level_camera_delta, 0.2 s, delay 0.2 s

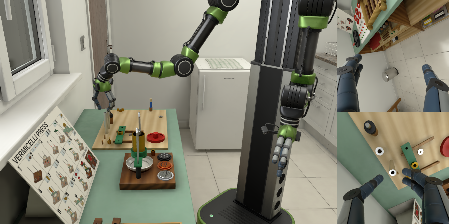R -313 529 1379, 5 100 -2, 93 -5 -37, 41, tips 0 -29 146, 12 28 146, -12 28 147. L 364 515 821, -34 70 -63, 33 71 62, 126, tips 0 75 145, 12 -74 147, -12 -74 147. Base. Camera 683, 0 37 93, 100 -1 0

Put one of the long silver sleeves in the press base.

R499504502500500501501t500500500i500500500m500500500 L500500500m500499500 B500500500
